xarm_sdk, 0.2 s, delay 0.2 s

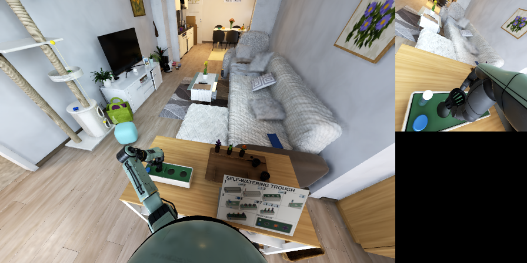R 624 263 174, 3 -3 -100, 70 -71 4, 31, tips 20 21 149, 19 89 150, 8 53 76, -14 51 67. Base. Camera 137 0 930, 71 0 -70, 0 -100 0
arm.set_servo_cartesian([623.7, 263.3, 174.3, 177.6, 0.1, 44.4])
arm.set_gripper_position(230)
arm.move_thumb(19.6, 21.1, 148.6)
arm.move_index(19.1, 89.4, 150.0)
arm.move_middle(8.0, 53.3, 76.3)
arm.move_ring(-13.6, 51.0, 67.4)
base.move(0.0, 0.0, 0.0)

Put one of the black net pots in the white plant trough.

arm.set_servo_cartesian([617.3, 275.0, 158.7, 177.8, 0.0, 46.3])
arm.set_gripper_position(119)
arm.move_thumb(20.5, 34.4, 146.7)
arm.move_index(20.7, 76.5, 148.1)
arm.move_middle(8.0, 53.4, 76.2)
base.move(0.1, 0.0, 0.0)
